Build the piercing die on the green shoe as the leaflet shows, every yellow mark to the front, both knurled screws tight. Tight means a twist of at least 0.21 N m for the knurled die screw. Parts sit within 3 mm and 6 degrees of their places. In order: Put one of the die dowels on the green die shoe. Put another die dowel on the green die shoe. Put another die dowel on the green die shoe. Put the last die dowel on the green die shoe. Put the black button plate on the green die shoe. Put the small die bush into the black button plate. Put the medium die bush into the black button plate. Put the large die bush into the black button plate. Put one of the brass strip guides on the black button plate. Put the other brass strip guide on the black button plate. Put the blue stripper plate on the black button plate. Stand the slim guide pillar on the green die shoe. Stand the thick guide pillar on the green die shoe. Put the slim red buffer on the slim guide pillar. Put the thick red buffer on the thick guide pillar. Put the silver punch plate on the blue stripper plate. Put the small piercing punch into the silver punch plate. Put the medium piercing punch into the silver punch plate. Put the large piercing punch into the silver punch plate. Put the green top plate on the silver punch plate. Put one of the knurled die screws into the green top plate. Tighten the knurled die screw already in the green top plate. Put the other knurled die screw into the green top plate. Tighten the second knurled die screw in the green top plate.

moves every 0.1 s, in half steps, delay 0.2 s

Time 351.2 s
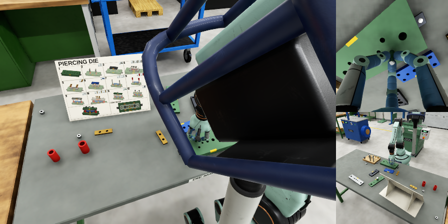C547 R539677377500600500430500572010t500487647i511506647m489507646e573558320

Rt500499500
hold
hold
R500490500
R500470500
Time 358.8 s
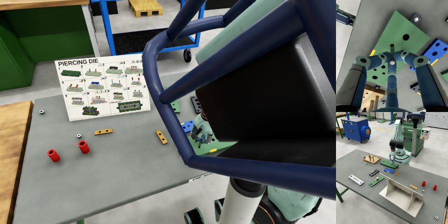C547 R542669369500600500463500593005t500490646i510506646m491505646e579556309

R500518500
R500520500
R500520500
R500518500
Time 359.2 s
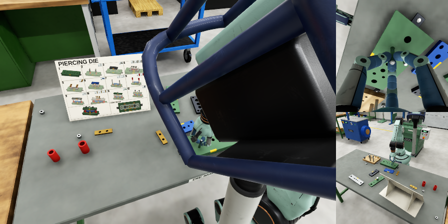C547 R542674369500600500463500593005t500490646i510506646m491505646e578556312

R500512500
hold
hold
Rt500504498i494497497m506497496
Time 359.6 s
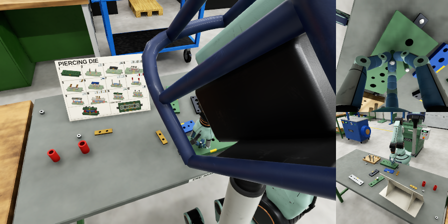C547 R542677369500600500463500593005t500490646i510506646m491505646e576557314

Rt500501499i498499499m502499499
Rt500499500i501501500m499501500
Rt500497500i503502500m497502500
Rt500495500i504503500m496502500
Rt500493500i506503500m494503500
Ri503502500
hold
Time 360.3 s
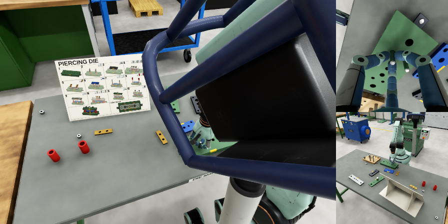C547 R542678369500600500463500593013t500486646i513508646m488507646e576557314

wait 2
R500498500
R500482500
R502462500
R506446501
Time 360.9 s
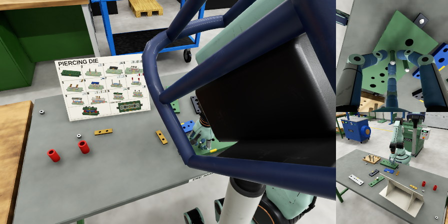C547 R542677369500600500463500593021t500481646i516509646m484509646e576557314

R513440506i501500500
R533452517
R555470528500498500500
R579484538500496500500
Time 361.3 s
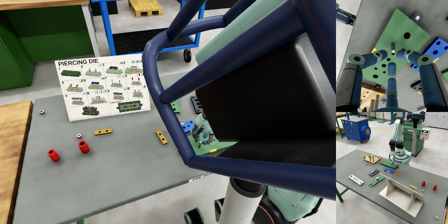C547 R543667369500600500463500593021t500481646i516510646m484509646e580556307

R596492545500496498500
R603494550500496498500
R608496551500494498500
R610496551502494498500
